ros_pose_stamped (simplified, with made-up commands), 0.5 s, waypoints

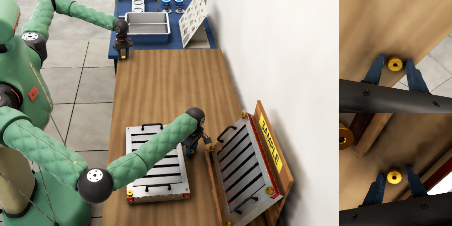R 867 -191 14, 0 0 -100, -56 -83 0, 40. L 477 602 14, 0 0 -100, -87 -49 0, 40. Base. Camera 746 -1233 1154, 1 75 -66, 100 0 2
right_pose: {position: {x: 0.8666, y: -0.1906, z: 0.0145}, orientation: {x: 0.956, y: -0.294, z: 0.001, w: 0.002}}
right_gripper: {position: 0.0396}
left_pose: {position: {x: 0.4774, y: 0.6018, z: 0.0142}, orientation: {x: 0.864, y: -0.504, z: -0.001, w: 0.001}}
left_gripper: {position: 0.0404}
base: {forward: 0.0000, left: 0.0000, turn_left: 0.000}

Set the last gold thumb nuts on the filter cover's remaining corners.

right_pose: {position: {x: 0.8663, y: -0.1903, z: 0.0140}, orientation: {x: 0.955, y: -0.297, z: 0.001, w: 0.002}}
right_gripper: {position: 0.0146}
left_pose: {position: {x: 0.4774, y: 0.6019, z: 0.0144}, orientation: {x: 0.863, y: -0.504, z: -0.001, w: 0.001}}
left_gripper: {position: 0.0154}
